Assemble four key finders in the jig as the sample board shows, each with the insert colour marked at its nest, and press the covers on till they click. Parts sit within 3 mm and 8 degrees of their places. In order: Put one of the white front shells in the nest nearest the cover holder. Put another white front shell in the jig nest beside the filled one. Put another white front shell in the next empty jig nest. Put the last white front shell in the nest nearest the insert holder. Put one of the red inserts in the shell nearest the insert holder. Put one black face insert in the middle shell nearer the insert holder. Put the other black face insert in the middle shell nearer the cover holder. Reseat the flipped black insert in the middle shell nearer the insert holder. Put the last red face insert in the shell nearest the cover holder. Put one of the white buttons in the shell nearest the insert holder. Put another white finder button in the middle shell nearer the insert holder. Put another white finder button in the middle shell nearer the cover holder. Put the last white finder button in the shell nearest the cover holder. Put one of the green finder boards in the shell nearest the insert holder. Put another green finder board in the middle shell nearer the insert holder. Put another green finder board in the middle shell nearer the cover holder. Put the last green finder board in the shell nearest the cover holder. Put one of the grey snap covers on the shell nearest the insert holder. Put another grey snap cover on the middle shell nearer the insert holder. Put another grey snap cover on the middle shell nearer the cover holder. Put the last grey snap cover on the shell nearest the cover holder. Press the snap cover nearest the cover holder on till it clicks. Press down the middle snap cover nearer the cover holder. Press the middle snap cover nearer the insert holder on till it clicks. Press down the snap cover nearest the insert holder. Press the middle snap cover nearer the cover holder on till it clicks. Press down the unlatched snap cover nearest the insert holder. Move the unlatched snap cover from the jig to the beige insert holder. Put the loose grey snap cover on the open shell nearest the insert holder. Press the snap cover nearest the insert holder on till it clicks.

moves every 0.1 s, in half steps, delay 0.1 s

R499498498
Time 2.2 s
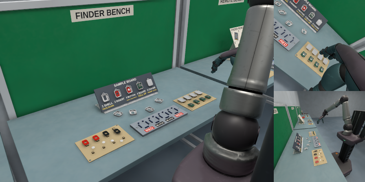C527 R601597481500600500430500571096t515488623i521606624m504606625r487607622l472604602e582509396

B501496498
B504486494
R502500501 B507472488
B510458483
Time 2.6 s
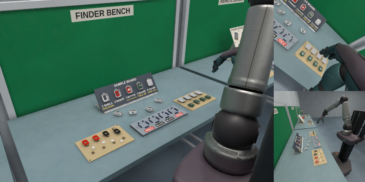C527 R603597483500600500431500572096t515488623i521606624m504606625r487607622l472604602e583509397

R505504506 B512447479
B514440476
B515438474
B514440475
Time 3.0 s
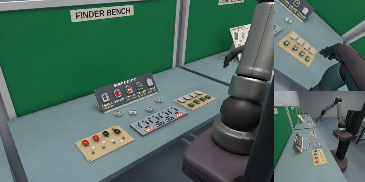C527 R624597501500600500435500576096t515488623i521606624m504606625r487607622l472604602e597509414

B513446478
B510455482
B508467486
B504482492
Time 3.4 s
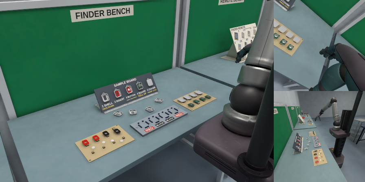C527 R645598516500600500440500580096t515488623i521606624m504606625r487607622l472604602e613509432

hold
hold
hold
hold
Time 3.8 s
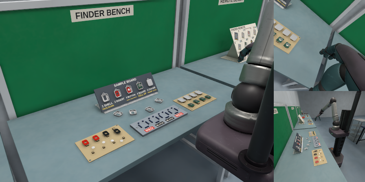C527 R647597517500600500441500581096t515488623i521606624m504606625r487607622l472604602e617508435

hold
hold
hold
hold
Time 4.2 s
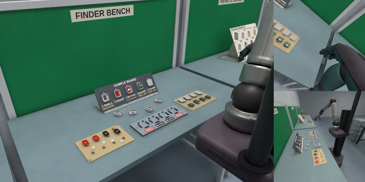C527 R648597518500600500441500581096t515488623i521606624m504606625r487607622l472604602e617509436

Rm500499500
Ri498500500m500488501r500494501l500499500
Ri496500500m500457488r500467498l502482507
Ri495500500m502442464r502438474l505451500
Rm502456455r502445453l507438474
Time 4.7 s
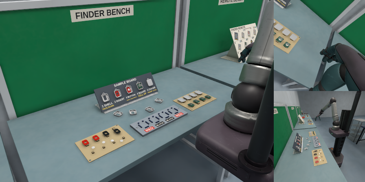C527 R648597518500600500441500581088t515488623i518605624m504576621r487585622l473594607e617509436

Ri498500500m502480465r503469452l505456455
Rl503484459
Rm500498493r500499491l500499479
Rm500500495
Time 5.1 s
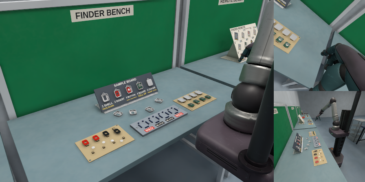C527 R648597518500600500441500581072t515488623i516605624m506544578r490540571l478539564e617509436

R496500499500498500500r501500498l501500498
R475502506500490500500
R430506518498472500500r500500498
R370512530496446501500r500500498
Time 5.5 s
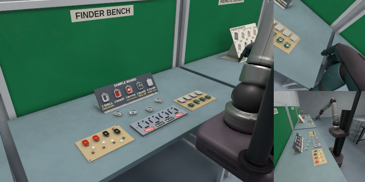C527 R646598518500600500439500579072t515488623i516605624m506544574r491540569l479539560e617509436

R306514535492420501500e491512535
R251516526492394501500r500500498e487514545
R212512506494376501500e482518552
R190506476495362503500r500501499e472520560
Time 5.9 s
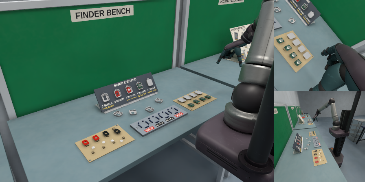C527 R617600523501600496411502546072t515488623i516605624m506544574r490540567l479539560e616510440

R187496443497354504500e464522563
R202488413499354504500e458524562
R229480391501358506500e454524560
R269474381503370507500e453524553
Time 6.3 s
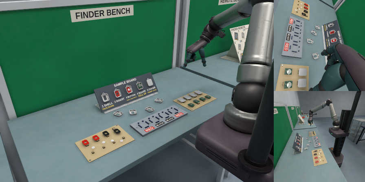C527 R569600516503600496405502470072t515488623i516605624m506544574r490540566l479539560e611513450

R311472386503386507500e454522546
R358474399505408507500e460518536
R401478422503432507500e470514526
R441484450501458504500e481510517
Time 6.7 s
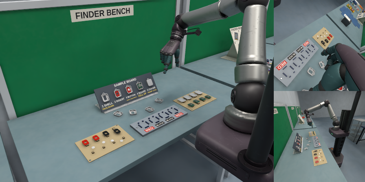C527 R539596499502600499439501421072t515488623i516605624m506544574r490540566l479539560e603516457

R472492473
R490496488500492502500
hold
hold
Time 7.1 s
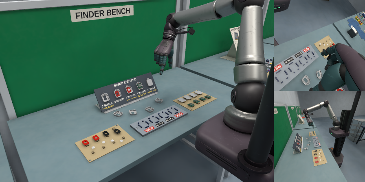C527 R533595495500600500450500413072t515488623i516605624m506544574r490540566l479539560e601518459

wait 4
R504498499
hold
hold
hold
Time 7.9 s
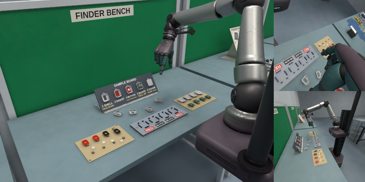C527 R533595495500600500450500413072t515488623i516605624m506544574r490540566l479539560e601517459

hold
R500504498
R500516498e498518500
R500534498e498534500
R500550498e500550500
R502564498e499558504
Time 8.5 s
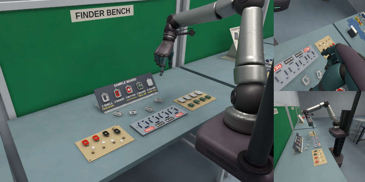C527 R533597495500600500450500413072t515488623i516605624m506544574r490540566l479539560e601519459

R502566498e501560504
R502564498e502560502
R500558498e500558500
R500556498e500558500
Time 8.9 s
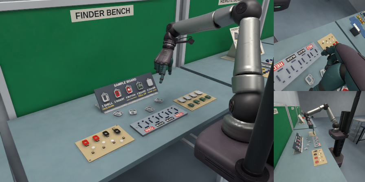C527 R533607495500600500450500413072t515488623i516605624m506544574r490540566l479539560e601528460

R500554498e500558500
R502556498e500558500
R502556498e500558500
R502556498e500558500
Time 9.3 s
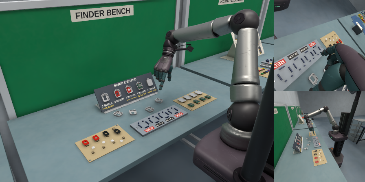C527 R533616495500600500450500413072t515488623i516605624m506544574r490540566l479539560e601537460

R500554498e500558500
R500548498e500556498
R500538498e499550496
hold
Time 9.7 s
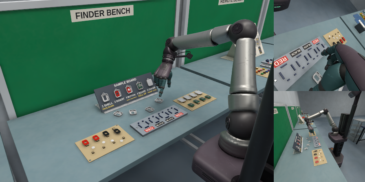C527 R533625495500600500450500413072t515488623i516605624m506544574r490540566l479539560e601546460

hold
hold
hold
R502502500t500501500i500499500
R501502504t500512501i500489501
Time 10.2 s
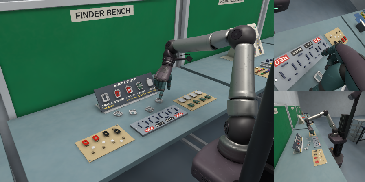C527 R533627494500600500450500413072t515488623i516605624m506544574r490540566l479539560e601550459

R501504508t500512501i500488501
R498510516t500513499i500485495
R496516524t500511494i500486488
R495522534t500513486i500486483
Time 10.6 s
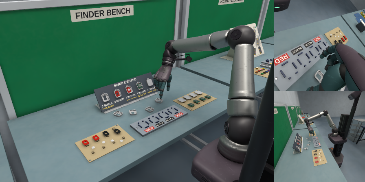C527 R533628496500600500450500413052t515500624i516591624m506544574r490540566l479539560e601551460

R494526542t500511484i500493489
R493532547t500504491i500497494
R491538555t500501497i500501500
R491544559t500507499i501494498m500500499r500500498l500501498
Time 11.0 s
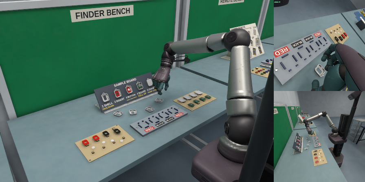C527 R532632502500600500450500413032t516514609i516578608m506544574r490540566l479539560e599555466

R489546559t500503498i500499500m500499500r499500500l500500499
R489550557t501508498i501493498m500500499r500500499l500500499
R490552553t501499498i500502500m500500501r500500501l500500501
R493552547502498500500
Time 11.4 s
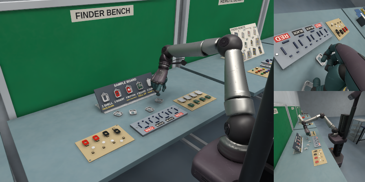C527 R530639511500600499450499413025t516519607i516575608m506543574r490540565l479539559e596563474

R494548540t500497500
R495544530
R497538520
R498530512
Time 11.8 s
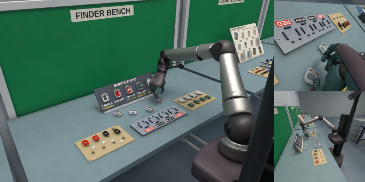C527 R529647518500600500451500413028t516517607i516576607m506544574r490540566l479539560e593570479

R499522504
hold
R500506498
hold
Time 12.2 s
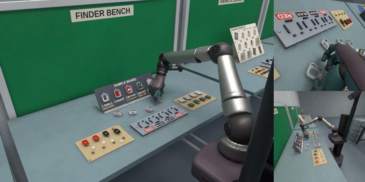C527 R529651520500600500451500413028t516517607i516577607m506544574r490540566l479539560e592573481

hold
hold
hold
R504508501
R506518501
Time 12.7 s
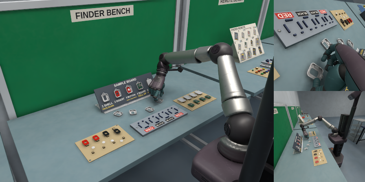C527 R529652520500600500451500413028t516517607i516577607m506544574r490540566l479539560e592573481

R506522501
R504522501
R502518500
R500518500
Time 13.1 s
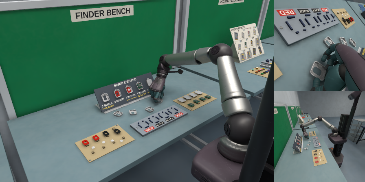C527 R529655520500600500451500413028t516517607i516577607m506544574r490540566l479539560e593574482

R500512498
hold
hold
hold
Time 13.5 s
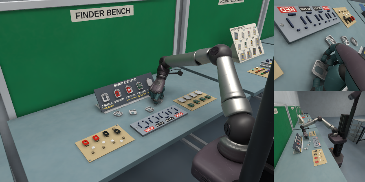C527 R529657520500600500451500413028t516517607i516576607m506544574r490540566l479539560e592575483

R500494500
R498490500
hold
hold
hold
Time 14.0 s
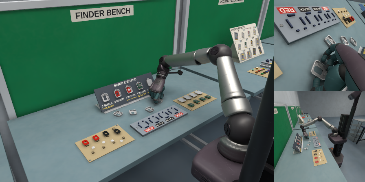C527 R529656520500600500451500413028t516517607i516577607m506544574r490540566l479539560e592575483

Rt500505499i500495500
Rt501506499
hold
Ri501495500
hold
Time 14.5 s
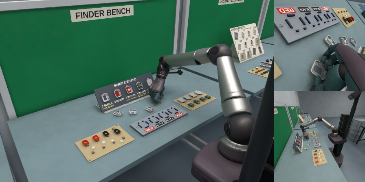C527 R529656520500600500451500413021t517522606i517572607m506544574r490540566l479539560e592575482

Rt499498500i500499499m500500499
Rt499501500i500498499m500500497r500500497l500500497
hold
R500496498t501504499i501496499m500500497r500500497l501500497
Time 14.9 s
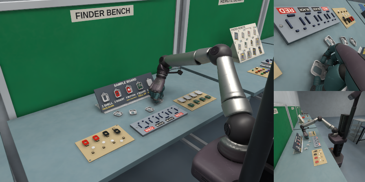C527 R529656520500600500451500413021t516521606i517570607m506544573r490540566l479539559e592575482

R501484496500502500500m500500497r500500497l501501498
R504468490500506500500m500500497r500500497l501501498
R517454466500516500500m500500497r500500497l500500498
R532446436500526500500t500503499m501500497r500500497l500500498
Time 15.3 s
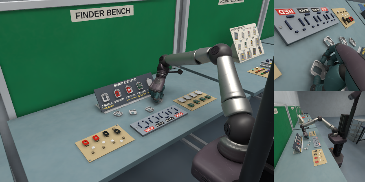C527 R529654520500600500450500413019t517523606i517570607m506544569r490540561l479540556e593574482

R549452404500534500500m501500497l500500498
R559464382500538500500
R562480376500538500500m500501498r499501499l500501499
R561494380498538500500
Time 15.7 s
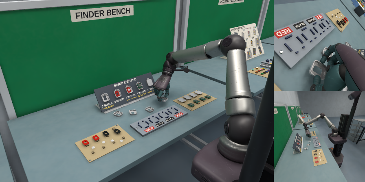C527 R535647508500600500437500422019t517523606i517570607m507544566r491540559l479540553e602560470

R550506402498536500500
R537512429498532500500r500502499
R521510459
R509506479500512500500
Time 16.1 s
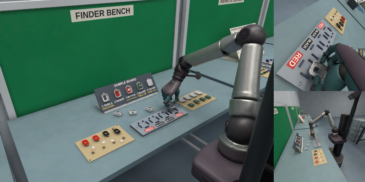C527 R543647492500600500423500436020t517523606i517570607m507545565r490541558l478541553e609548454

hold
hold
hold
hold
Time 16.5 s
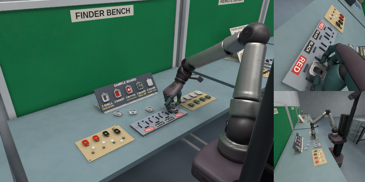C527 R544648489500600500420500440020t517523606i517570607m507545565r490543557l478541553e609547452

R502500500489498492500
R502502502478498484500
R501508504471498477500
R501512504469498475500
R504518503475498480500
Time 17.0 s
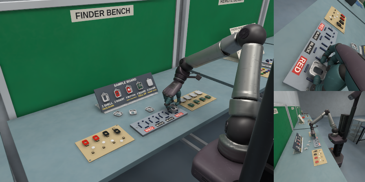C527 R544648489506599492420500439020t517523606i517570607m507545565r490543557l478541553e607549456

R502520500482498485500
R502518500
Ri500497500
R502506500t500501500i500499500
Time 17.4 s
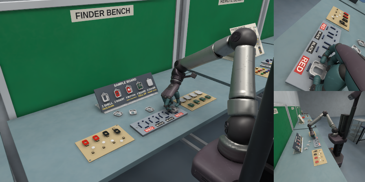C527 R545651489516597480421500439020t517523606i517570607m507545565r490543557l478541553e604554463

Rt500499500i500501500
R500502498t500496500i500503499
Rt500495500i500504499
Rt499497500i499504500m500499504r500498502l500499502
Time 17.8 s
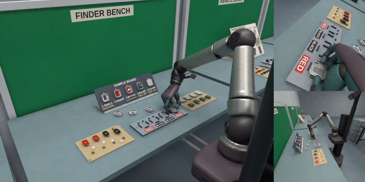C527 R545652490516597480421500439021t517522606i517571607m507545565r490543557l478541553e604555464

Rm500499506r500498504l500499504
Rm500500506r500499503
Rm500500505r500500502l500500503
Rm500500504r500500502
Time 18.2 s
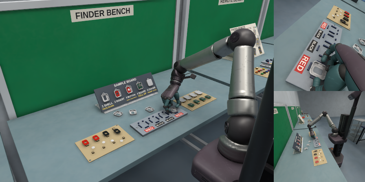C527 R545652489516597480421500439026t516519606i516575607m507544570r490541561l478540556e604555464

Rl500500502
Rr500500502
Rr500500502
Rr500500502l501500501
Rr500500502
R500496498l501499501
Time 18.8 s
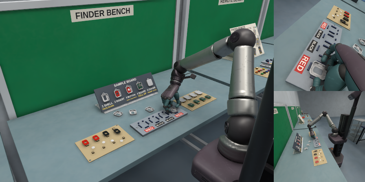C527 R545652489516597480421500439026t516519606i516575607m507544574r490541565l478540559e604555464

R498486500500500502500
R490474500502500502500t500498500i500502500
R463468506507498507500
R431468512513496510500i500501500r500500501
R398478517516494515500
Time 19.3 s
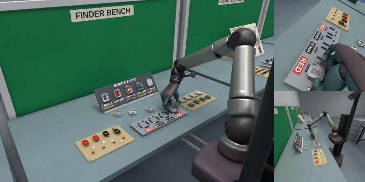C527 R543649490515597481421500439028t516518606i516577607m507544574r490541565l479539560e604554463

R377490521518494515500
R375504521520492517500
R383518520520494517500
R413526513518494515500
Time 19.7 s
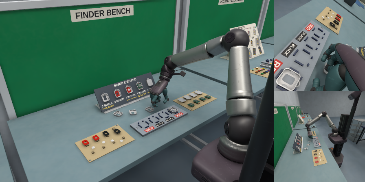C527 R526647494508599490423500436028t516517606i516577607m507544574r490541566l479539560e598556466

R442530507516496513500
R471522504511496510500
hold
R498504500
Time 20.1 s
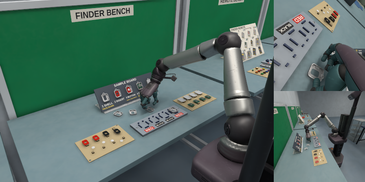C527 R514651496501600499425500434028t516517606i516577607m507544574r490541566l479539560e593559470

hold
hold
hold
R502508500t500502500i500497500
R502518500502500500500i500498500r500500499
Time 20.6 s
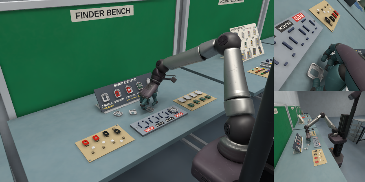C527 R514652496500600499426500433028t516517606i516577607m507544574r490541566l479539560e594559470

R502524500i500498500r500499500
R502522500t500502500i500499500
Rt500504499i500496499m500500497r500500497l500500498
Rt500501500i500500501m499500500r500501500l501500500
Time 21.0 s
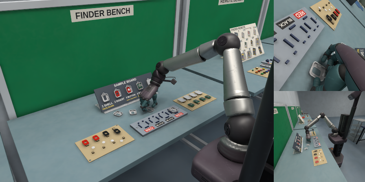C527 R514655496500600500426500433025t516519606i516574607m507544574r490540566l479539560e593560471

Rt500499500i500501500r500500501l500500501
Rt501502500i501496500l500500501
Ri501495500m500500501
hold
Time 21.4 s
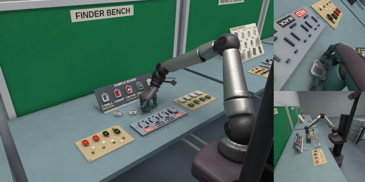C527 R514656496500600500426500433023t516521606i517573607m506544574r490540566l479539560e593561472

Rt499500500i499500500
Rt500502500i500498499m500500499r500501498l500500499
Rt500504499i500497498m500500497r500500497l501500497
R500496498i501496498r500500497
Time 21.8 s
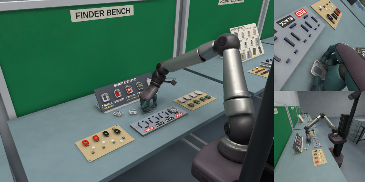C527 R514656496500600500426500433020t517522606i517570608m506544574r490540565l479539559e593561472

R503484496t500504499m500500497r500500497
R507468491500502500500m500500497r500500497l500500497
R529454472500504500500i500496499m500500497r500500497
R555448448500508500500m501500497r500500497
